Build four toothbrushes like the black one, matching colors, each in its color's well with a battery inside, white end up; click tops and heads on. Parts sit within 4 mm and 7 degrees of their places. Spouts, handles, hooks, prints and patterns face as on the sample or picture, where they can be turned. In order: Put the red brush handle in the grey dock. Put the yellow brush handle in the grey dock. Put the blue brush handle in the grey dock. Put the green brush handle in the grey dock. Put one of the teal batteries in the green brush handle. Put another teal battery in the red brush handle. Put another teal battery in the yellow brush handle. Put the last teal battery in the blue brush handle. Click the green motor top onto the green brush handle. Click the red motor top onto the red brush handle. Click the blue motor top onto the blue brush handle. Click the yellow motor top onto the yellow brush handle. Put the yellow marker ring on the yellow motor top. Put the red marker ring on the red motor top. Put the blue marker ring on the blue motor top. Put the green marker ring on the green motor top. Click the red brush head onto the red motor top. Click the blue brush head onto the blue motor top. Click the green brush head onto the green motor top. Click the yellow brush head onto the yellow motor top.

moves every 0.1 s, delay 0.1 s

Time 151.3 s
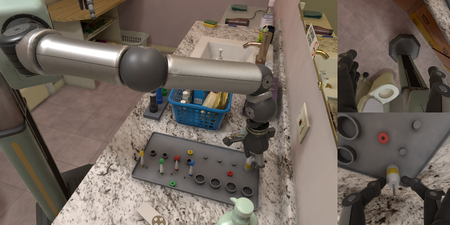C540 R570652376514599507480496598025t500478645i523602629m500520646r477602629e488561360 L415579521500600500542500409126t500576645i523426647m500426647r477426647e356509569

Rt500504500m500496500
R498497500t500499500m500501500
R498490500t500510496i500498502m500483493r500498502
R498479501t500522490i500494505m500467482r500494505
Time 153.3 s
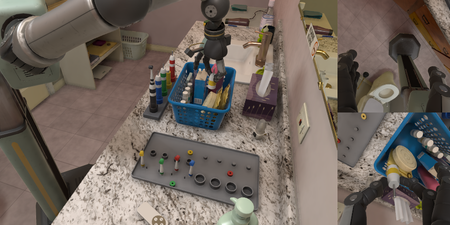C540 R538602429512599510456496589016t500482644i523579645m500516645r477588640e480527365 L415579521500600500542500409126t500576645i523426647m500426647r477426647e356509569

R465492556501493501500e505491530
R465492557501493501500e502485535
R466492556500494500500e498482538
R466491555500494500500e498485540
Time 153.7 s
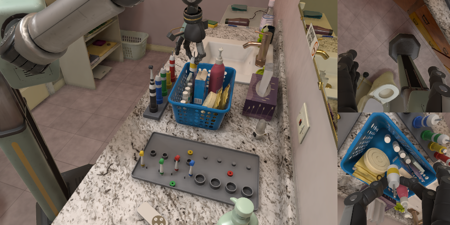C540 R523599454510599511447496585016t500482644i523578645m500516645r477588640e481521377 L415579521500600500542500409126t500576645i523426647m500426647r477426647e356509569

R465491556501494500500e499490542
R467493555501494500500e498493543
R469498551501495500500e498497543
R472505545501496500500e499501539
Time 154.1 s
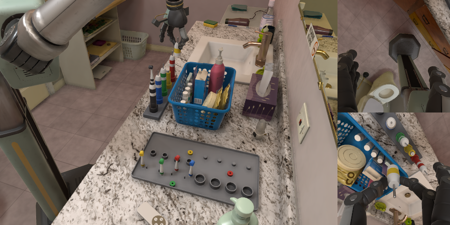C540 R508597478509599512440496580016t500482644i523578645m500516645r477588640e480516395 L415579521500600500542500409126t500576645i523426647m500426647r477426647e356509569

R477519536501496500500
R484532524500497500500
R491542512501497500500
R496546503501497500500
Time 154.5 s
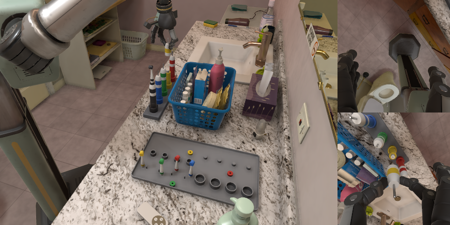C540 R500607493508599512436496576016t500482644i523578645m500516645r477588640e481519410 L415579522500600500542500409126t500576645i523426647m500426647r477426647e356509569

R499539499
R500525498
R499512498
hold
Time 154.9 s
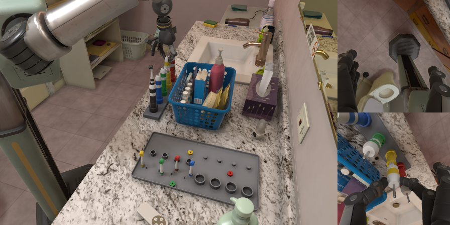C540 R500621493508599513434495575016t500482644i523578645m500516645r477588640e485528412 L415579521500600500542500409126t500576645i523426647m500426647r477426647e356509569

hold
hold
hold
hold
R500499498
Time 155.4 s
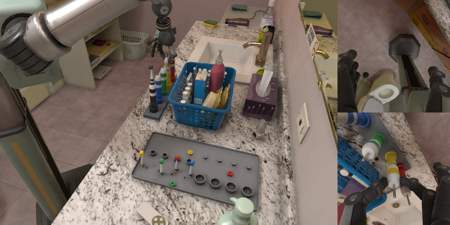C540 R499622493508599513434495575016t500482644i523578645m500516645r477588640e486528412 L415579521500600500542500409126t500576645i523426647m500426647r477426647e356509569

R500499497
hold
hold
hold
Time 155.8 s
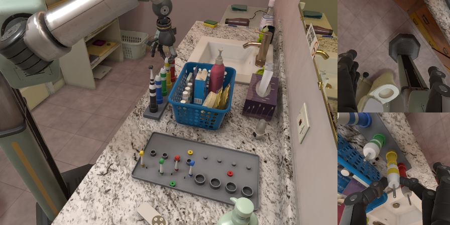C540 R500622493508599513434495575016t500482644i523578645m500516645r477588640e486528411 L415579521500600500542500409126t500576645i523426647m500426647r477426647e356509569

R500501499
R500503499500500499500
R500504498
R499504498
R499507499
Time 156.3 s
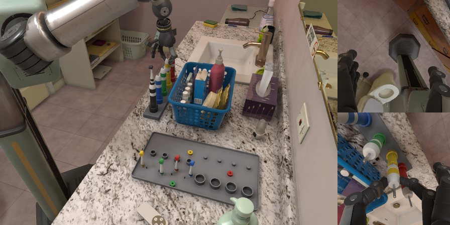C540 R500623493509599513434496575016t500482644i523578645m500516645r477588640e486529412 L415579521500600500542500409126t500576645i523426647m500426647r477426647e356509569

R499510500
R500510500
R500509499
R499511498
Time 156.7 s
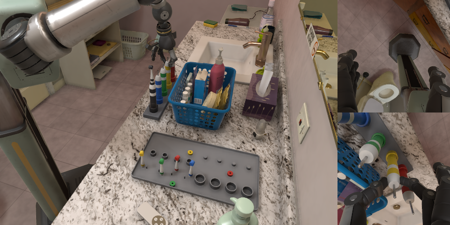C540 R500626493509599514434496575016t500482643i523578645m500516645r477588640e487531412 L415579521500600500542500409126t500576645i523426647m500426647r477426647e356509569

R499515497
R499518497
R500519497
R500519497
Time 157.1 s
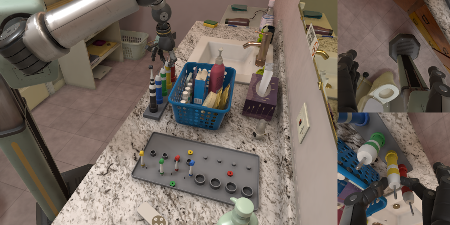C540 R500627493510598514434496575016t500483643i523578645m500517645r477588640e487532412 L414579521501600500542500409126t500576645i523426647m500426647r477426647e356509569

hold
R499513497
R499507496
R499502497
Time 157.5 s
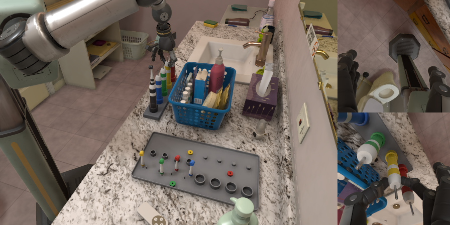C540 R500627493510599514434495575016t500484642i523578645m500518645r477588640e487532412 L414579521500600500542500409126t500576645i523426647m500426647r477426647e357509569

R499498497
R498496498
R498495498
hold
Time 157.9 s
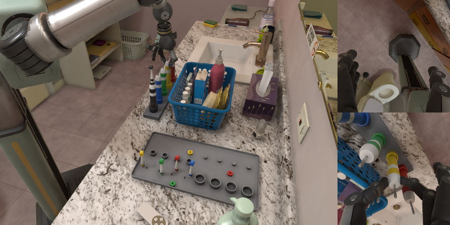C540 R500626493509599513434496575016t500483643i523578645m500517645r477588640e487531412 L415579522500600500542500409126t500576645i523426647m500426647r477426647e356509569

hold
hold
hold
R500501499t500515494m500477490
R499502499t500500499m500499500
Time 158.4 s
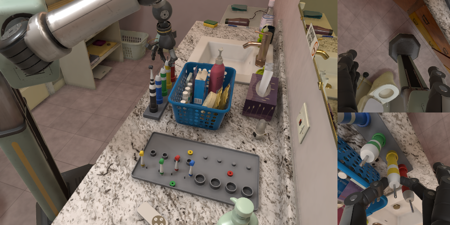C540 R500626493509599513434496575017t500483643i523578645m500517645r477588640e487531412 L415579521500600500542500409126t500576645i523426647m500426647r477426647e356509569

R499502499t500499500m500501500
hold
Rt500500499
Rt500499500m500500499
Rt500496500m500503500
Rt500496500m500504500
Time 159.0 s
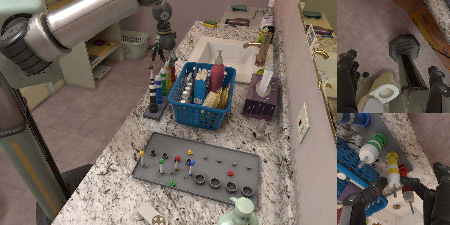C540 R500626493509599513434496575022t500480643i523578645m500519645r477588640e487531412 L415579521500600500542500409126t500576645i523426647m500426647r477426647e356509569

R499498499m500503500
R499497499i500509495m500502501r500505496
R499492499t500497501i500515491m500502501r500509493
R499485498i500519488m500502501r500511492
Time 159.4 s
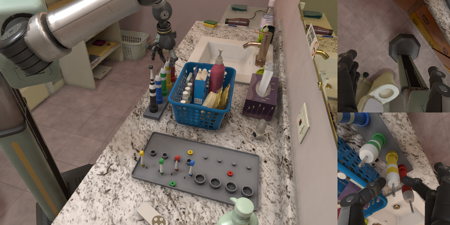C540 R500626493509599513434496575029t500476643i523582643m500523646r477590639e487531412 L415579521500600500542500409126t500576645i523426647m500426647r477426647e356509569

R500475498t500497501i500516490r500509493
R500469499t500498501i500511492m500502500r500506495e492483499
R499472500
R499480499i500503497r500502498
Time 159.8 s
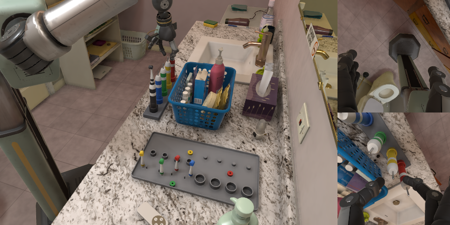C540 R500615493509599513434496575033t500474645i523600631m500525646r477601631e485526411 L415579521500600500542500409126t500576645i523426647m500426647r477426647e356509569

R499490499
R500496499r500501499
hold
hold
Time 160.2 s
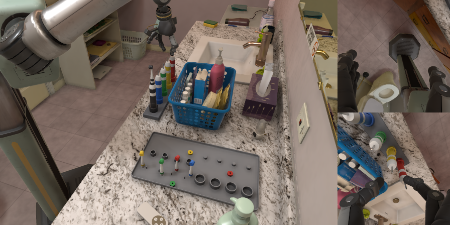C540 R500611493509599513434496575035t500473645i523602629m500526646r477602630e484523410 L415579521500600500542500409126t500576645i523426647m500426647r477426647e356509569

Rt500499500
Rt500493502m500507502
Rt500477505m500522504
Rt500462503m500538503
Rt500462499m500540498
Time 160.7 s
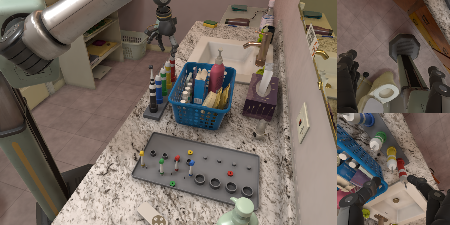C540 R500611493509599513434496575061t500461649i523602629m500539650r477602629e484523410 L415579521500600500542500409126t500576645i523426647m500426647r477426647e356509569

Rt500469495
hold
Rm500505498
hold
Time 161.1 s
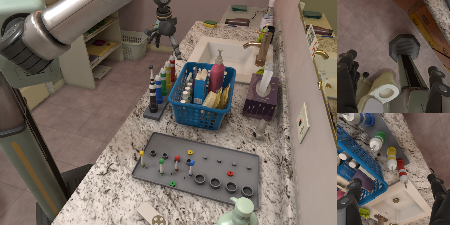C540 R500611493509599513434496575126t500427646i523602629m500572647r477602629e484523410 L415579521500600500542500409126t500576645i523426647m500426647r477426647e356509569

R500498498t500500499m500499500
R501491496t500504500m500495500
R504485492t500508500m500492500
R509488483t500510500m500490500
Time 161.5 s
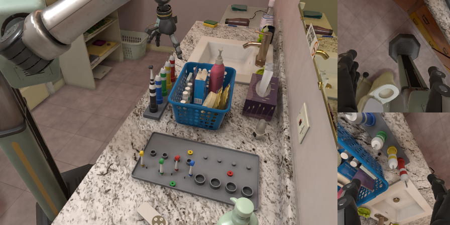C540 R501609492509599513434496575124t500428645i523602629m500570647r477602629e483523410 L415579521500600500542500409126t500576645i523426647m500426647r477426647e356509569

R515494475t500511500m500490500
R519499471499500501500t500509500m500489500
R519501470t500507500m500489500
R517502470500501501500t500506500m500489500e501501479
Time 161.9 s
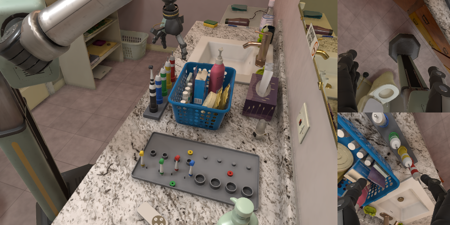C540 R508607482508599512434496575099t500440646i523602629m500557647r477602629e484522402 L415579521500600500542500409126t500576645i523426647m500426647r477426647e356509569

R516502469t500506499m500489499
R513502468499500501500t500507499m500489495
R511501467t500508499m500489490
R509502467499501501500t500508499m500489487
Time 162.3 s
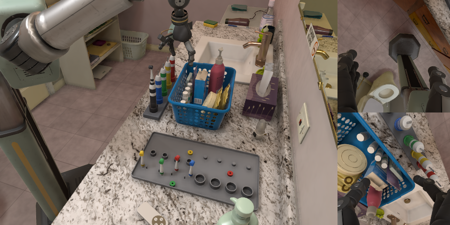C540 R514608469507599512434496575078t500447645i523602629m500542644r477602629e484523392 L415579521500600500542500409126t500576645i523426647m500426647r477426647e356509569

R508502466t500509497m500490489
R506502466499501501500t500509494m500490493
R505502466t500509491m500490497e496501477
R504502466499500501500t500510488m500494499
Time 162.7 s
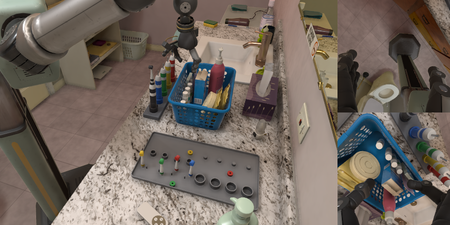C540 R518609454506599511436495576054t500457641i523602629m500529631r477602629e484525380 L415579521500600500542500409126t500576645i523426647m500426647r477426647e356509569

R503501467499500501500t500510489m500495500
R502501467499501501500t500509493m500495500
R501502466499501501500t500507497m500495500
R501502465499501501500t500506500
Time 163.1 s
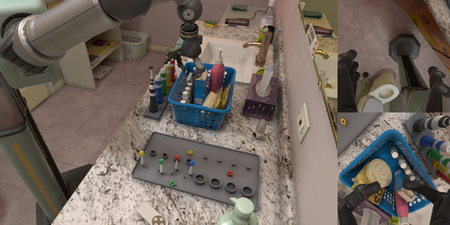C540 R520610440504599510436495577035t500470629i523602629m500522631r477602629e481526369 L415579521500600500542500409126t500576645i523426647m500426647r477426647e356509569

R501502465499501501500t500506501
R501502466499500501500t500502500e492504481
R500502466498500501500t500504498i500498502m500493497r500498502
R500501467499501501500t500501500i500501500m500501500r500501500
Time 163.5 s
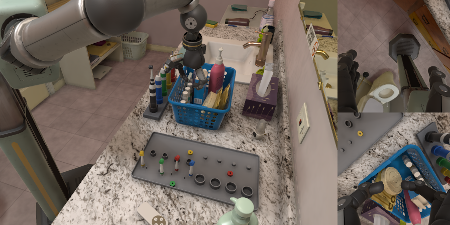C540 R521611424503600508437495577027t500475629i523602629m500519631r477602629e478529358 L415579521500600500542500409126t500576645i523426647m500426647r477426647e356509569

R500501467499501501500t500504500m500501500
R500502466m500503501
R500503467499500501500
R500506468499501501500e492507485
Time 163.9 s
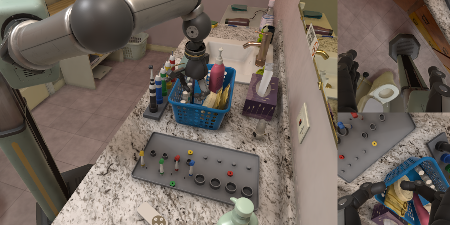C540 R521612410502600507438495578023t500478629i523603629m500519630r477602630e473533349 L415579521500600500542500409126t500576645i523426647m500426647r477426647e356509569

R500509468498501501500
R500514471
R499520475499501501500
R499525481499501501500
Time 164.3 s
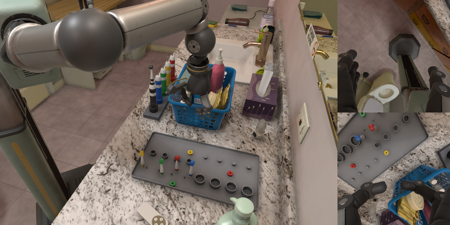C540 R522618396500600506438495579023t500479629i523603629m500519630r477602630e470537342 L415579521500600500542500409126t500576645i523426647m500426647r477426647e356509569

R499529487499500501500
R499532493499500501500
R499533497
R499533500499501500500
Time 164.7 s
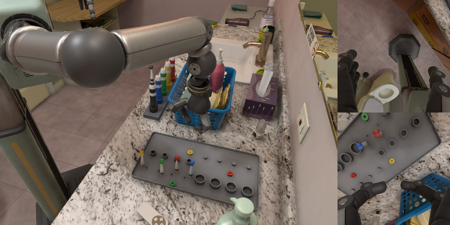C540 R522631391498600505439495579023t500479629i523603629m500519630r477602630e470543339 L415579521500600500542500409126t500576645i523426647m500426647r477426647e356509569

R498533500
R498532500e506518501
R498532500500500500500e507521502
R498527500e506516503
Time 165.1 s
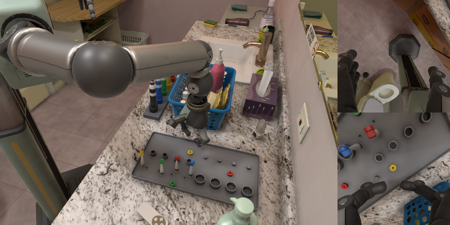C540 R522646391498600504440496580023t500479629i523603629m500519630r477602630e473549340 L415579521500600500542500409126t500576645i523426647m500426647r477426647e356509569

R499521500500500500500e505513503
R499510500
R498502500
hold
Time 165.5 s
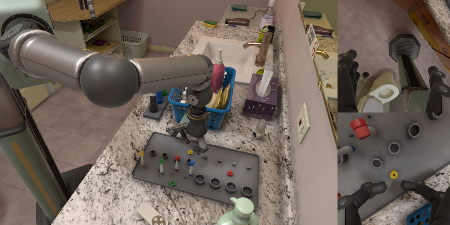C540 R522654391497600504440495580023t500479629i523603629m500519630r477602630e474555340 L415579521500600500542500409126t500576645i523426647m500426647r477426647e356509569

hold
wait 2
R499499501
R498499502
hold
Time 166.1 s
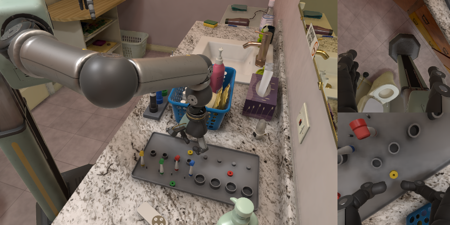C540 R522654391497600504440495580023t500479629i523603629m500519630r477602630e474555340 L415579521500600500542500409126t500576645i523426647m500426647r477426647e356509569

hold
hold
R499508500
R500517500
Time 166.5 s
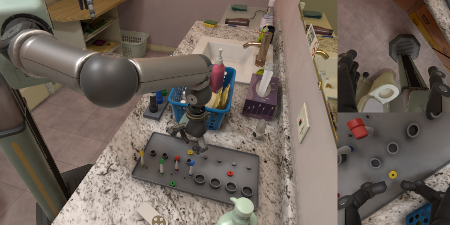C540 R522654392497600504440495580023t500479629i523603629m500519630r477602630e474555340 L415579521500600500542500409126t500576645i523426647m500426647r477426647e356509569

R500520500e504513502
R499517500t500502500m500499500
R498511499t500505500m500495500
R499503500
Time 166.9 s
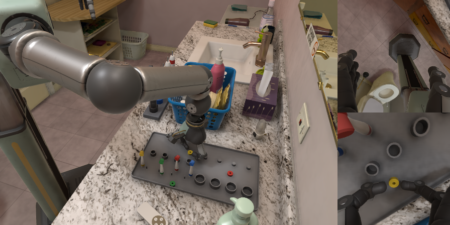C540 R522662391497600504440495580021t500479629i523603629m500519630r477602630e476559341 L415579521500600500542500409126t500576645i523426647m500426647r477426647e356509569

Rt500504500m500495500
Rt500503500m500495500
Rt500499499i500499501m500499499r500501499
Rt500501499i500496503m500497498r500498501
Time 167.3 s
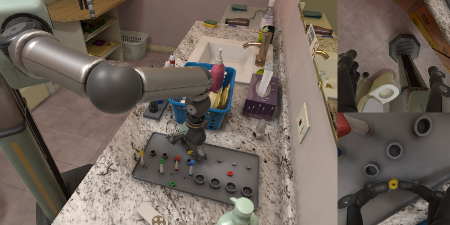C540 R522663391497600504440495580014t500483629i523603629m500514631r477602630e476560342 L415579521500600500542500409126t500576645i523426647m500426647r477426647e356509569

Ri500494505r500496503
Rt500502499i500494505m500496499r500496504
Rt500502499i500494505r500498502
R499498500i500494505r500499500
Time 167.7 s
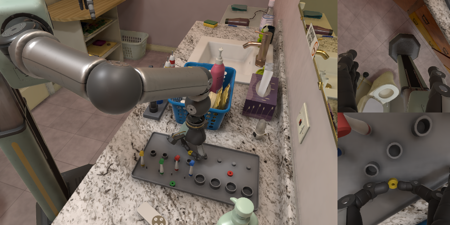C540 R522663391497600504440495580013t500483629i523597634m500513630r477595636e476560342 L415579521500600500542500409126t500576645i523426647m500426647r477426647e356509569

R499491500i500495504r500499501
R499481500t500503499i500498502r500498502
R499466501i500500499m500497499r500496503
R499453501500499500500r500499501
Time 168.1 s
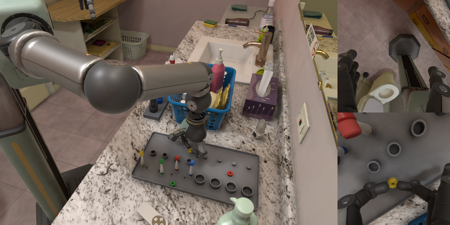C540 R522657391497600504440495580011t500483629i523592638m500512630r477594637e475559341 L415579521500600500542500409126t500576645i523426647m500426647r477426647e356509569

R499443501500498500500
R499438501499498500500t500503499m500496498e496476501
R500439505499497500500e498464508
R501443510499497500500e499457514
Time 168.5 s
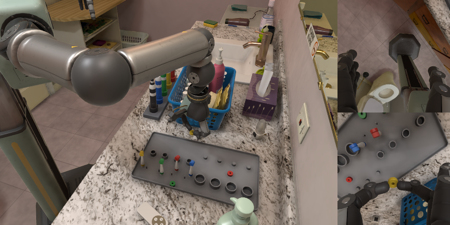C540 R522633392498600504438496578011t500484629i523589640m500513630r477593637e472552338 L415579521500600500542500409126t500576645i523426647m500426647r477426647e356509569

R502454520499497500500e504461521
R504466531e510469528
R505479544500497500500e516476536
R505489555500496500500
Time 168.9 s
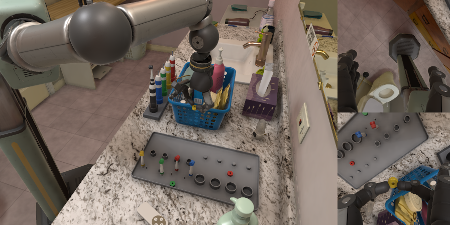C540 R523615402498600503435497576011t500484629i523589640m500513630r477593637e473536346 L415579521500600500542500409126t500576645i523426647m500426647r477426647e356509569

R500494561500496500500
R494496563500497500500e517487547
R487497563500496499500e511482548
R483497561500496499500e508484548
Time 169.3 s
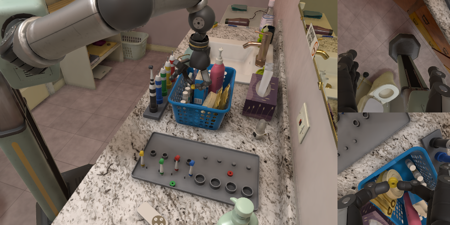C540 R523613429498600502430497572011t500484629i523589640m500513630r477593637e481529365 L415579521500600500542500409126t500576645i523426647m500426647r477426647e356509569

R480497560500496499500e507490546
R479497560501496500500e507495548
R478497560501497500500e504496548
R477497558500497500500
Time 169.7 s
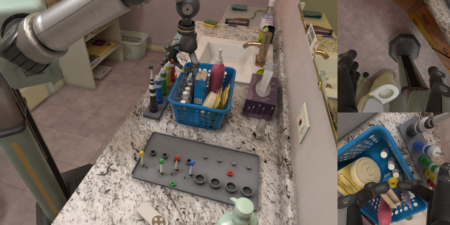C540 R515612456498600501426498567011t500484629i523589640m500513630r477593637e484524386 L415579521500600500542500409126t500576645i523426647m500426647r477426647e356509569

R476497559500497500500
R476498558501497499500
R477501553
R481504545500498500500e493503543
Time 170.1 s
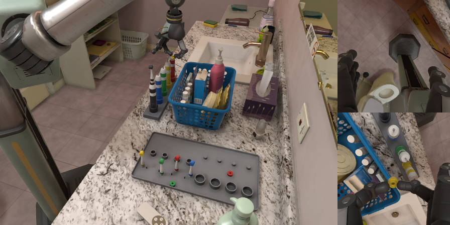C540 R503612484499600501423498564011t500484629i523589640m500513630r477593637e483524412 L415579521500600500542500409126t500576645i523426647m500426647r477426647e356509569

R487509530e495505531
R493511516e499508517
R497508505e501507507
Re500502502
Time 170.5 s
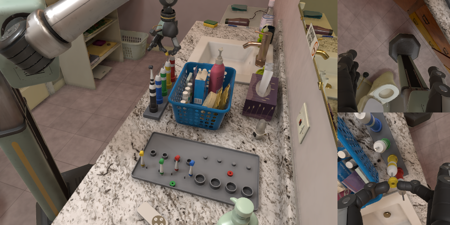C540 R499616493498600500422498563011t500484629i523589640m500513630r477593637e482525421 L415579522500600500542500409126t500576645i523426647m500426647r477426647e356509569

hold
hold
hold
hold
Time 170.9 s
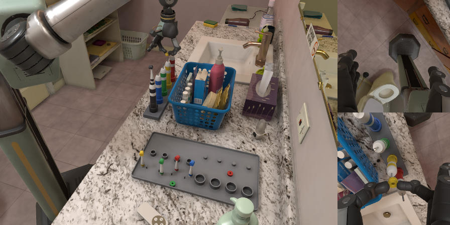C540 R499616493498600501422498563011t500484629i523589640m500513630r477593637e482526421 L415579521500600500542500409126t500576645i523426647m500426647r477426647e356509569

R500500498
R501500497
hold
hold
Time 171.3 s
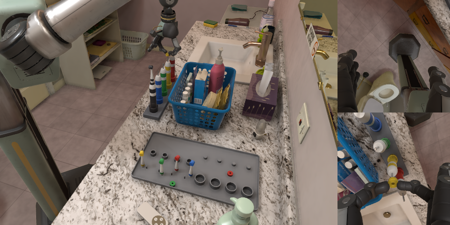C540 R500616493498600501422498563011t500484629i523589640m500513630r477593637e482526421 L415579521500600500542500409126t500576645i523426647m500426647r477426647e356509569

hold
R499501498
R499503498
R500504498
R500503498
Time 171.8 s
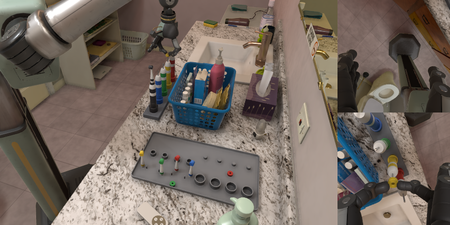C540 R500617493498600501422498563011t500484629i523589640m500513630r477593637e482526421 L415579521500600500542500409126t500576645i523426647m500426647r477426647e356509569

R499503498
R499503499
hold
hold
